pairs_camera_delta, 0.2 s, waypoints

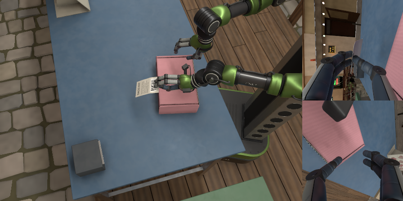R 143 -209 1134, -52 21 83, -80 -45 -39, 50, tips 0 -34 146, 12 33 146, -12 33 146. L 29 -68 1062, -98 4 17, 17 42 89, 0, tips 0 7 144, 12 -6 146, -12 -6 146. Base. Camera 1105, 0 -43 -90

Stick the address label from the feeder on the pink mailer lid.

R: position x=-3 y=-1 z=+2 rotation rx=-0.1 ry=+0.2 rz=-0.1 grip=+1 thumb thumb_x=+0 thumb_y=+0 thumb_z=+0 index index_x=+0 index_y=-1 index_z=+0 middle middle_x=+0 middle_y=+0 middle_z=+0 | L: position x=-3 y=-1 z=+3 rotation rx=-0.1 ry=+0.2 rz=+0.0 thumb thumb_x=+0 thumb_y=-6 thumb_z=-2 index index_x=+0 index_y=+5 index_z=-3 middle middle_x=+0 middle_y=+5 middle_z=-3 | base forward=+0 left=+0 turn_left=+0.0
